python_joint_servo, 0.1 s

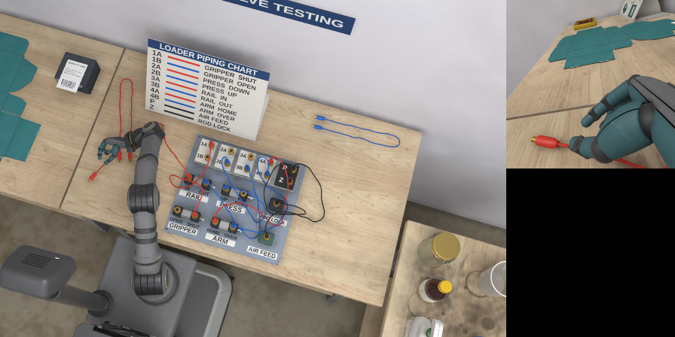R joints -19 48 0 79 64 80 -59, 401 317 38, -78 29 -55, 35 94 0, 7, tips 13 26 105, 13 53 105, 5 37 63. Torso joints 493. Base. Camera -35 -333 1957, 28 7 -96, 30 -95 2
arm.servo_j([-0.337, 0.844, -0.002, 1.385, 1.123, 1.403, -1.028])
arm.gripper.move(0.007)
arm.move_thumb(0.013, 0.026, 0.105)
arm.move_index(0.013, 0.053, 0.105)
arm.move_middle(0.005, 0.037, 0.063)
torso.move(0.493)
base.move(0.000, 0.000, 0.000)

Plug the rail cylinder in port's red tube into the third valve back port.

arm.servo_j([-0.337, 0.852, -0.001, 1.388, 1.124, 1.394, -1.041])
arm.move_index(0.013, 0.054, 0.105)
